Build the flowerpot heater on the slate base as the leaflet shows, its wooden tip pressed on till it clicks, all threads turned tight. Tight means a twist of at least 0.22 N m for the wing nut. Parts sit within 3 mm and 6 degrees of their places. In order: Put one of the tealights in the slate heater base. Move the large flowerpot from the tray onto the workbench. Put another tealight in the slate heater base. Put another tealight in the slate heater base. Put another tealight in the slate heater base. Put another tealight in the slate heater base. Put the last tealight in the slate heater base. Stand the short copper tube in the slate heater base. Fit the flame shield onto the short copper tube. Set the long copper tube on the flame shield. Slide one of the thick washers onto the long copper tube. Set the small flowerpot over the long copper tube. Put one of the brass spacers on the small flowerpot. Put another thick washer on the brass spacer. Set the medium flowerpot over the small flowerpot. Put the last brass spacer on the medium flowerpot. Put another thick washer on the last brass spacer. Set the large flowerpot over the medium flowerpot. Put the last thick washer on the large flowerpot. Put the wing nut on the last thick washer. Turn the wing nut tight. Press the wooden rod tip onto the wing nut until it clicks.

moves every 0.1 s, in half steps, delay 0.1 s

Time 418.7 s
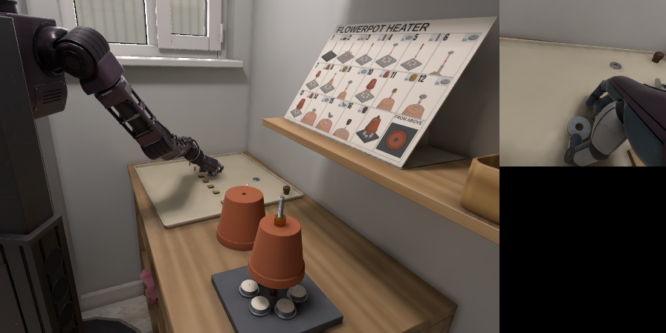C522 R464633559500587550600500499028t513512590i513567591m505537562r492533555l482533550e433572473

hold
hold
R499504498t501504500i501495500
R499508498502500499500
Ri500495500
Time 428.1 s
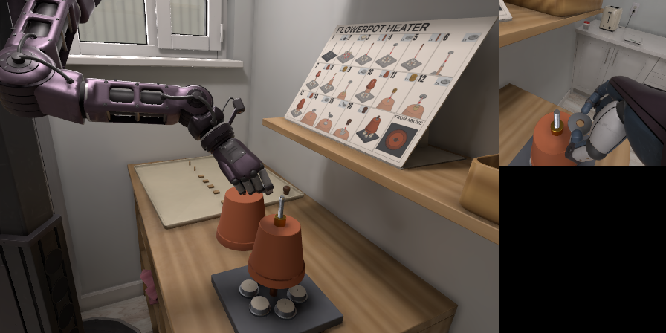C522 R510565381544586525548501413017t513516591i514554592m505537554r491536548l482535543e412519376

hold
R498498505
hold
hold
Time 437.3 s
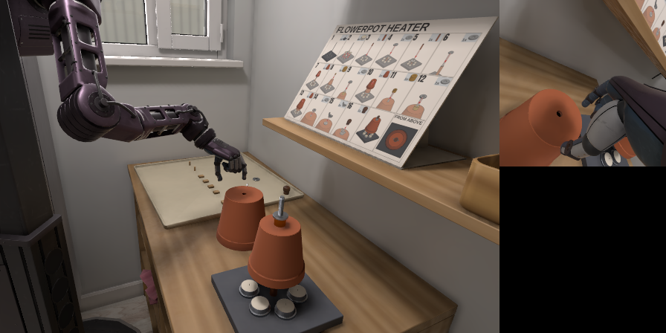C522 R492588447517599497597483482038t512505605i512574605m505537562r491534555l482533550e425535395

R501544518
R500540512
R498532505e502506512
R498518504
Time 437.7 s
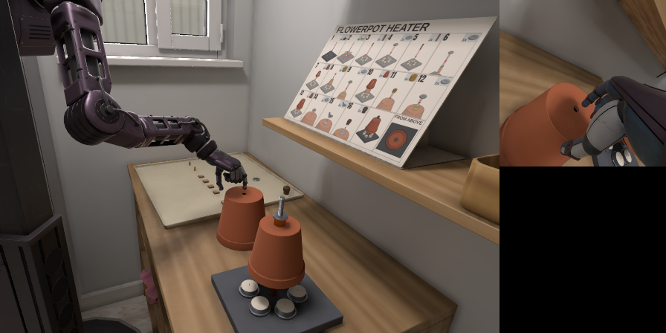C522 R493597450517599497597483482038t512505605i512574605m505537562r491534555l482533550e425539401

R498506501
hold
hold
hold
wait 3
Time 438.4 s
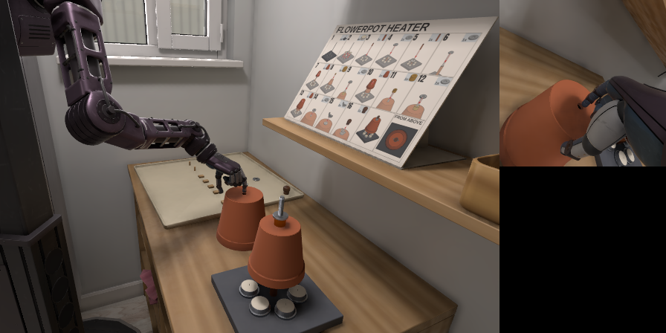C522 R492598450517599497597483482038t512505605i512574605m505537562r491534555l482533550e425539401

hold
R497500502
R493502504499498498500
R493504504
R495506503
R497506502
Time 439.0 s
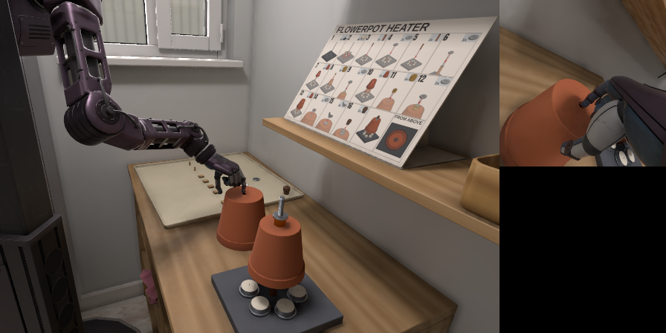C522 R492599450518598497597482483038t512505605i512574605m505537562r491534555l482533550e424539401

R498506501
R499508503
R499510503
R500512500
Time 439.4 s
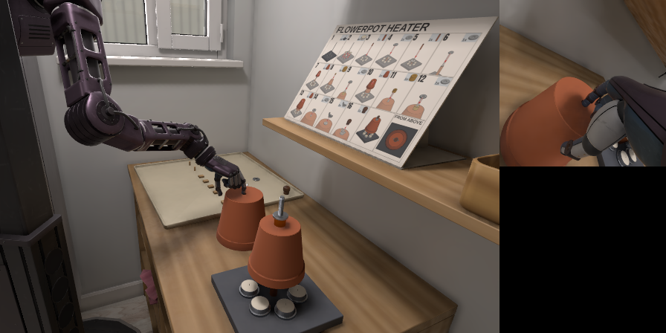C522 R492601450518598497597482483038t512505605i512575605m505537562r491534555l482533550e424539402

R500512500
R498510501i500498500
R498510501
R498508501
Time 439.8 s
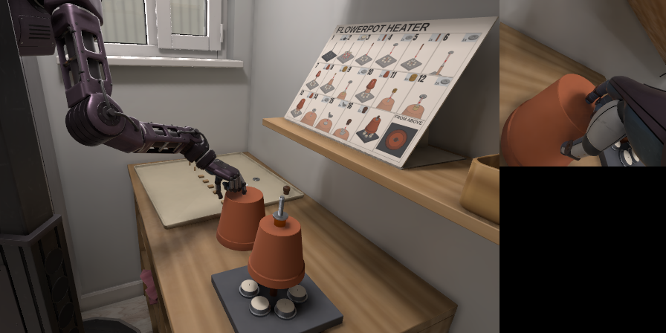C522 R492603450518598497597482483038t512505605i513574605m505537562r491534555l482533550e424540403

R498504501
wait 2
R499502503t500504500
R499502503501502502500
hold
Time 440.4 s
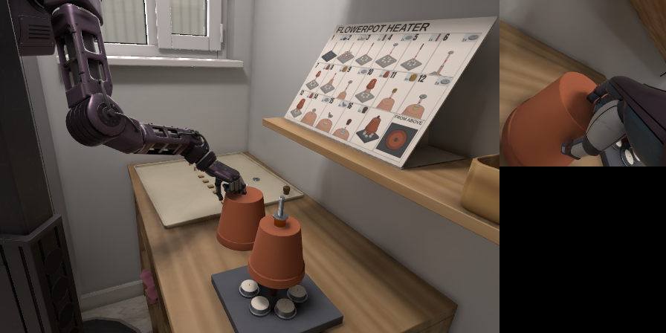C522 R492604450518598497597482483036t513507605i512573605m505537562r491534555l482533550e424540404

Rt500503500
Rt500503500
Rt500503500
Rt500504500
hold
Rt500499500i500498500
Rt501507499i501490500m500500499r500500499
Rt501516498i502482499m500500497r500500497l501500498
Rt501521496i502478498
Rm500500497
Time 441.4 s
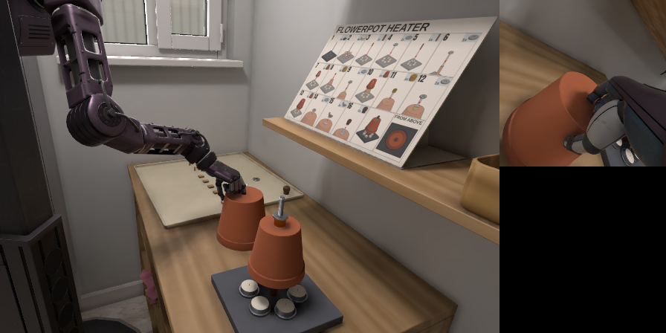C522 R492604450517599497597483482028t513512605i513570605m505537560r491534553l482533549e424540404

Rt502523495i502479497m500500497r500500498l501500498
Rr500500498
R498492504t502522495m500500497r500500498l500500498
R498478504
R498462501m500500498r500500498l500500498
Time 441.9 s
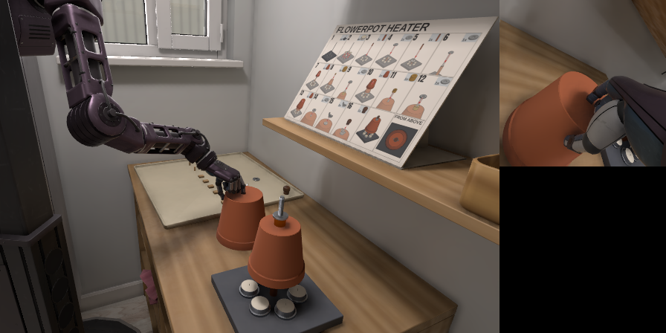C522 R492604450516599497597484482028t512513605i513569605m505537556r492534551l482533546e424540404

R499452498499498498500t502523495m500500498
R501440490e514478472
R507428475499496498500m500501498r500501498l500501499e517464458
R513414465500494500500e520454445
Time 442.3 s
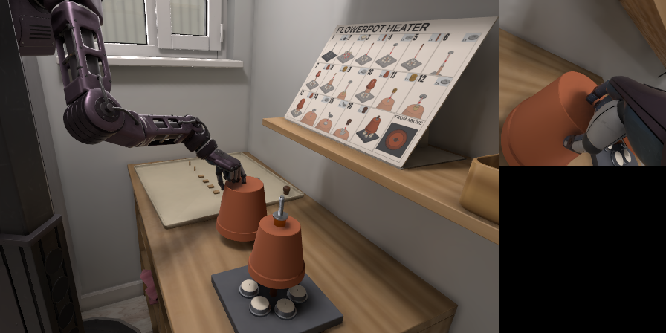C522 R493593448516599497597484483028t512512605i513568605m505537554r492534549l482533544e425538399

R514406455500492500500e518444439
R514400451500492500500e516434436
R512398447500490500500t503524495i501481497r500501499l500501499e500440443
R512400447500490500500e479460455
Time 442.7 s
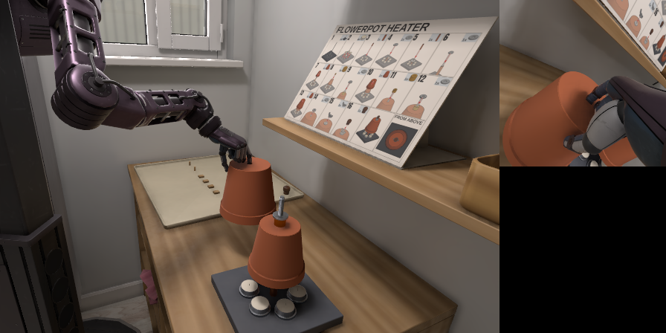C522 R496574438515599498598485488028t512512605i513568605m505538552r492535547l482534543e429526387

R512400447499490498500e467476466
R514400448498488497500e467482475
R517398449498484497500e480466470
R520400454500480496500e493454467
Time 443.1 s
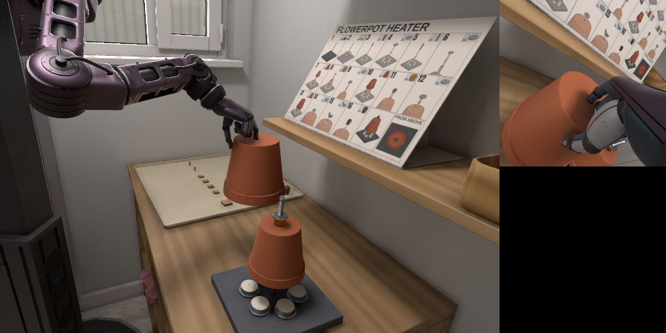C522 R499554427515599499599485497028t513512605i513568605m505538552r492535547l482535542e423519379

R525402458500476496500e497462474
R522416467500478496500e500482488
R517434477500482496500e502494496
R509458488501488497500e503500501
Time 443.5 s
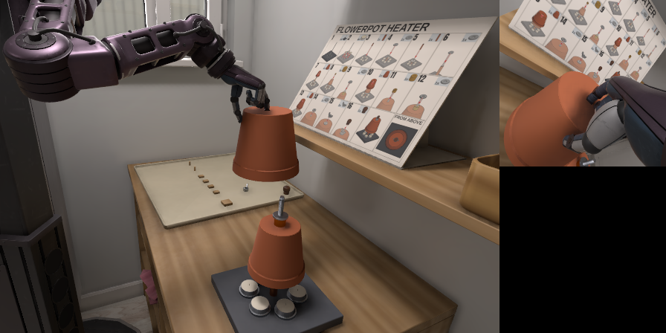C522 R504536418516599502598484513028t514512605i513568605m505538552r492535547l482535542e422512374

R502478496e503500501
Re500502500
hold
hold
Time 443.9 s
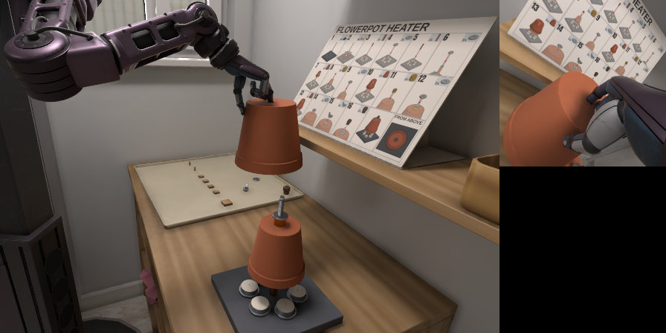C522 R505533417516599503597484517028t514512605i513568605m505538552r492535547l482535542e423512374

R499496482e490508503
R504496459499502498500e483518507
R508496433e481524511
R511496418e483514503
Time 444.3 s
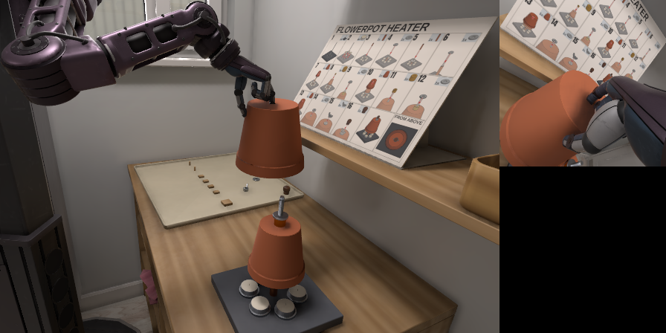C522 R506533411516599503597484516028t514512605i513567605m505538552r492535547l482535542e421513374

R511498411498500501500e490510503
R511498411e497504502
R511502413e501508506
R509512423497502499500e504510507
